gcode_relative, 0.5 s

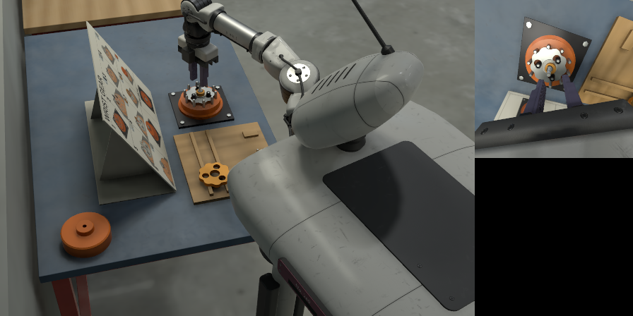R 887 -93 112, 1 0 -100, -97 -24 -1, 30. Base. Camera -440 595 1208, 62 -38 -68, -51 -86 2

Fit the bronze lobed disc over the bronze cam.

G91 G1 X-92.7 Y35.1 Z11.6 A-0.4 B0.6 C19.0 S76.1
